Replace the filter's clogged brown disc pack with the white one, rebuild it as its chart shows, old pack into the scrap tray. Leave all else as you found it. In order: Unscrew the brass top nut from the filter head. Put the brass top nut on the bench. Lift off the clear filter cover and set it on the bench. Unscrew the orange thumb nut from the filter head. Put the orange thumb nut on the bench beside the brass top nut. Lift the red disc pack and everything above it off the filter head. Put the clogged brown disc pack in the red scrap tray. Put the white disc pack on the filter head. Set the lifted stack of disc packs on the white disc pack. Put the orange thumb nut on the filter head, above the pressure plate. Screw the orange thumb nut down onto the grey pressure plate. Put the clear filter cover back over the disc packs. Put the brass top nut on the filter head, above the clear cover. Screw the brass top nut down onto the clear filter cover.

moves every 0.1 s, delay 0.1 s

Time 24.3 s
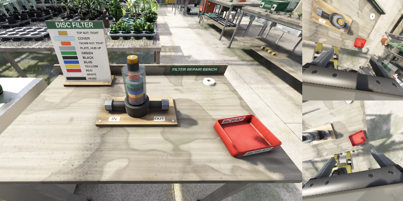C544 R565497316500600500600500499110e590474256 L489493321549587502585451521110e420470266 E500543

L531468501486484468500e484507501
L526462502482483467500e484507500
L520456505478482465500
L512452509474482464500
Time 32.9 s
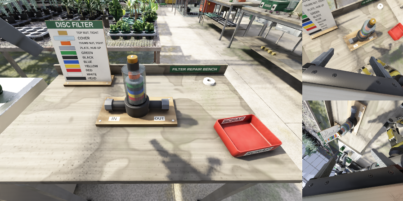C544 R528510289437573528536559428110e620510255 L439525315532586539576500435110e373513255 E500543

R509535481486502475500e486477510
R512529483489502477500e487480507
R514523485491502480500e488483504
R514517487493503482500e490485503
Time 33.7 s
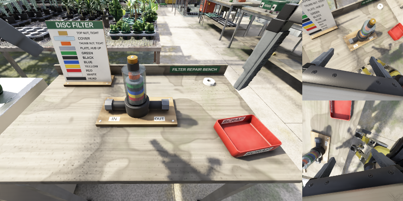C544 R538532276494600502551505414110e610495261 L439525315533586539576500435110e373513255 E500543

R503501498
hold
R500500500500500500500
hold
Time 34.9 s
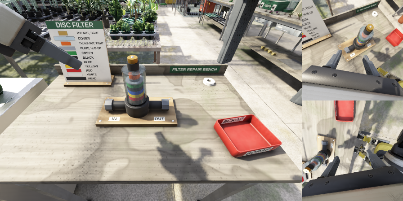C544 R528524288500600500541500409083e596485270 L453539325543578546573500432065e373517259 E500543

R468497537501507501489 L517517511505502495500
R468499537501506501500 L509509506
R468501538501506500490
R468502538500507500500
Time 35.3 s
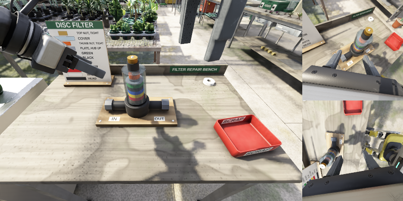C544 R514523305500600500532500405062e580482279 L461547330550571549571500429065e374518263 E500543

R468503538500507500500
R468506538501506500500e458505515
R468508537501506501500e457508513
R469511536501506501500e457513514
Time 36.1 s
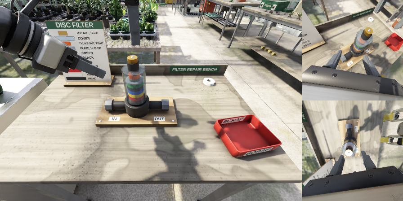C544 R487531337501600500512500401052e543490294 L461547330550571550571500429065e374518263 E500543

R497525504501504500500
R500522500501503500500
R500519499
R500512500
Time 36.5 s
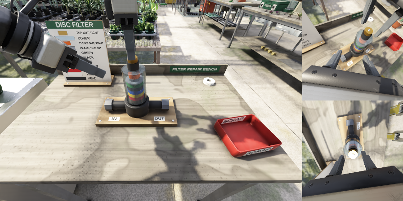C544 R484542340500600500507500400052e542495296 L461547330550571549571500429065e374518263 E500543

hold
hold
hold
hold
R501501499500500500487
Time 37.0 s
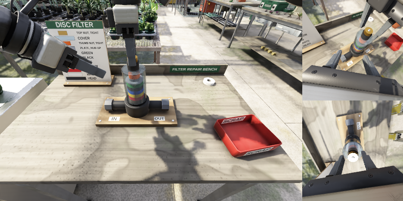C544 R484545340500600500507500400052e542496297 L461547330550571549571500429065e374518263 E500543

R502502499500500500464
R501501499
hold
hold
R501500499500497500500
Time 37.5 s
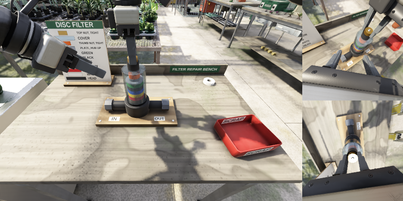C544 R485545339500600500507500400029e543495297 L461547330550571549571500429065e374518263 E500543

R501500499500478500500
R501500499500457500500e503504503
R501500499500449500500
R501499499500447500500
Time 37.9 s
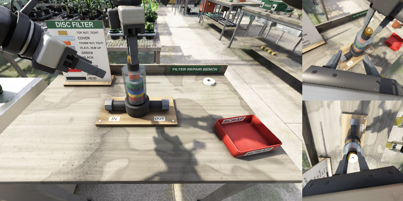C544 R485545339500600500538500408029e544496298 L461547330550571549571500429065e374518263 E500543

R501499499500446500500e501506504
R501499499500446500500
R501499499500447500500
R502499498500447500500e502505503
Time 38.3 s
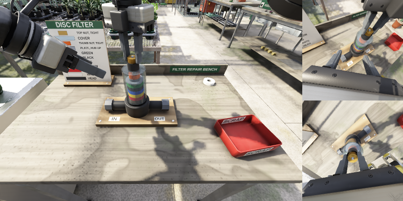C544 R485545340500600500593500463029e544500300 L461547330550571549571500429065e374518263 E500543

R502498498500446500500
R502498498500446500500
R502498498500447500500e501504503
R503498498500447500500
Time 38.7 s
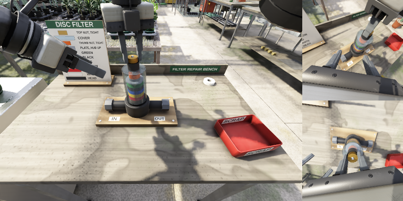C544 R484545339500600500591500542029e545503301 L461547330550571549571500429065e374518263 E500543

R503498499500447499500
R503498499499447499500e499503501
R503497499500447499500
R503497499500446499500
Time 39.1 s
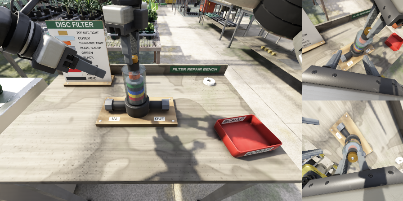C544 R484545339499600500533500594029e545505302 L461547330550571549571500429065e374518263 E500543

R503497500500446499500
R503497500500447499500e499503501
R503497500500447500500
R503496500500447500500e501501500
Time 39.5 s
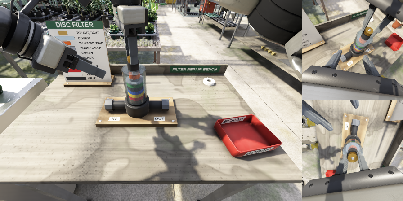C544 R484545339500600500454500589029e545507303 L461547330550571549571500429065e374518263 E500543

R503496501501447500500e501500500
R503496501501447500500e501501501
R503496501501447500500e501502501
R502496501501447500500e500502501
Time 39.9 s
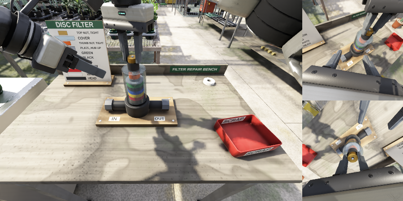C544 R484545339500600500404500529029e545509304 L461547330550571549571500429065e374518263 E500543

R502496501501447500500e500502501
R502495501501451500500e500501500
R502495501501469501500
hold
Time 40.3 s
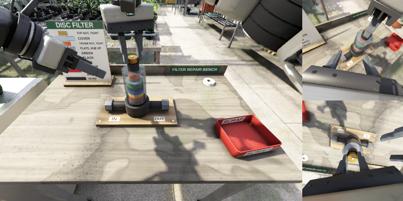C544 R485545339500600500412500453029e545510304 L461547330550571549571500429065e374518263 E500543

R501495501500498500500
hold
hold
R500500500500500500500
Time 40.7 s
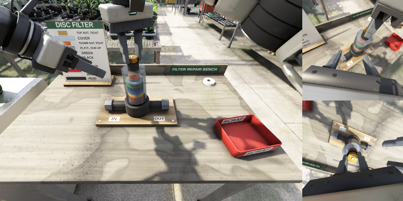C544 R485545339500600499417500445029e544511304 L461547330550571549571500429065e374518263 E500543

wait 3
R501498500501523500510
R501496501501547500500
R501497501500554500500e502494497
R500500500500555500500
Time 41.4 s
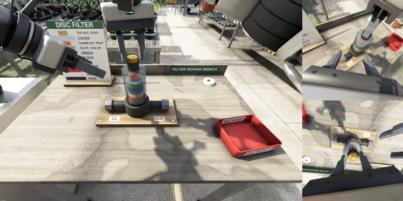C544 R485544339500600500403500476039e545510304 L461547330550571549571500429065e374518263 E500543

R500500500500555500500
R499500500500554500500
R500500500500555500500e500494498
R500501500500555500500
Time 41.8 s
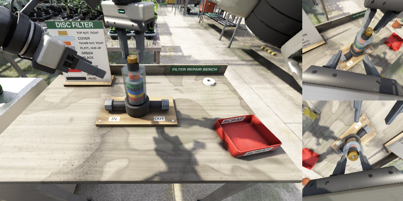C544 R485544339500600500417500556039e545509304 L461547330550571549571500429065e374518263 E500543

R500500500500555500500
R500500500500555500500e500495498
R500500500500555500500
R500500500500554500500
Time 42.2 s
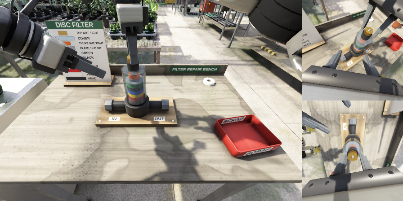C544 R485544339500600500487500599039e545506303 L461547330550571549571500429065e374518263 E500543

R500501500500554500500e500494497
R500501500500555500500
R500500500500555500500
R500500500500555500500e499493497
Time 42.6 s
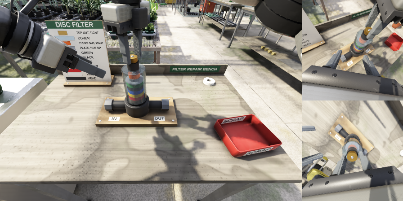C544 R485545339500600500564500576039e545504302 L461547330550571549571500429065e374518263 E500543

R499500500500555500500
R499500500500555500500
R500501500500555500500e500494497
R500501500500554500500
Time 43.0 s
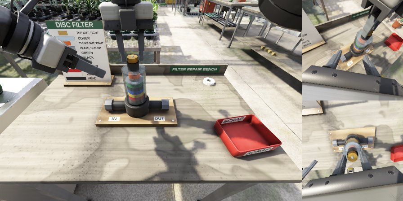C544 R485545339500600500600500503039e544502301 L461547330550571549571500429065e374518263 E500543

R500500500500554500500
R500500500500555500500e499492495
R500500500500555500500
R500500499500555500500
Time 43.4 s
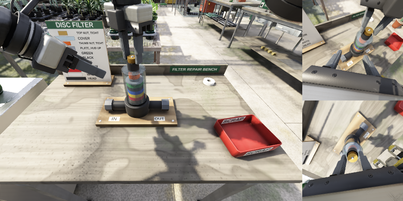C544 R485545339500600500569500428039e544499299 L461547330550571549571500429065e374518263 E500543

R500501500500555500500e499492495
R499501500500547500481
R499499500500508500500
R500499500500467501500
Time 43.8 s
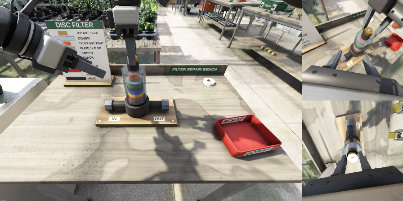C544 R485545339500600500497500400028e543496297 L461547330550571549571500429065e374518263 E500543

R500499500500448501500e503506504
R500499500500445500500
R500499500500445500490
R500499499500445500500e501505503
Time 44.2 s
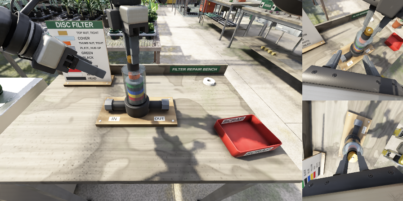C544 R485545339500600500558500418027e544498299 L461547330550571549571500429065e374518263 E500543

R500498499500445500500
R500498499500445500500
R500498499500445500500e501505502
R500498499500445500500
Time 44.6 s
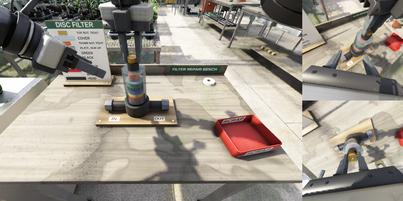C544 R484545339500600500599500489027e544502301 L461547330550571549571500429065e374518263 E500543

R500498499500445500500
R501497499500445500500e501504502
R501497499500445500500
R501497499500446500500
